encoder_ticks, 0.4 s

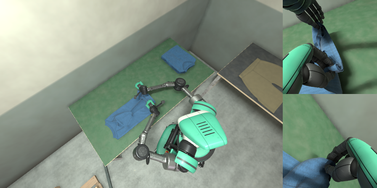R joints 90 34 -74 85 38 -94 58, 648 -207 151, -3 -26 -97, 95 -32 6, 0, tips 14 44 123, 20 57 125, 5 56 125, -12 51 122, -28 53 109. L joints 118 21 -107 111 67 -46 91, 452 -130 150, -12 -34 -93, -94 35 0, 0, tips 15 -43 123, 21 -57 126, 3 -55 125, -13 -51 121, -27 -53 109. Torso joints 208. Base. Camera 285 295 1366, 24 -34 -91, -87 -50 -4
3070,2436,1208,3011,2484,983,2703,0,14,44,123,20,57,125,5,56,125,-12,51,122,-28,53,109,3391,2290,835,3310,2808,1521,3080,0,15,-43,123,21,-57,126,3,-55,125,-13,-51,121,-27,-53,109,208,0,0,2048

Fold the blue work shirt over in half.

3070,2424,1206,3001,2480,984,2703,0,18,63,113,20,42,119,4,50,122,-12,51,122,-27,53,109,3386,2306,833,3313,2812,1529,3068,1,18,-63,114,20,-42,120,4,-49,122,-13,-51,121,-27,-53,109,208,0,0,2048
